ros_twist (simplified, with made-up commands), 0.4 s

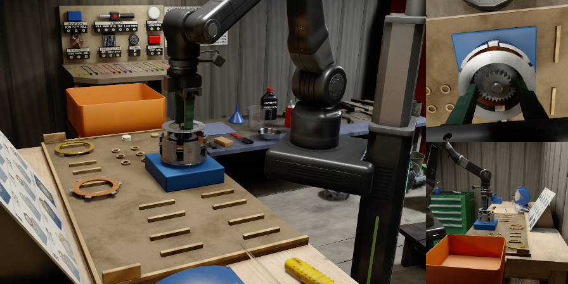R 287 391 1033, 0 0 -100, -77 63 0, 51. Base. Camera -251 1359 1357, 41 -86 -32, -90 -43 2

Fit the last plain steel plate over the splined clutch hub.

twist: {linear: {x: 0.000, y: 0.000, z: -0.050}, angular: {x: -0.01, y: 0.01, z: 0.00}}
gripper: {position: 0.052}
cmd_vel: {linear: {x: 0.000, y: 0.000}, angular: {z: 0.000}}
